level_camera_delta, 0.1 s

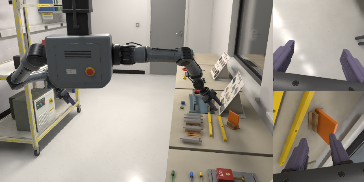R 559 675 1707, 65 74 -16, 70 -51 49, 43. L -517 725 1933, 49 85 19, 59 -16 -79, 94. Base. Camera 1657, 0 31 95, 100 0 0

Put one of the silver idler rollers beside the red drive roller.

R471511522489487503500 L500500500 B500500500
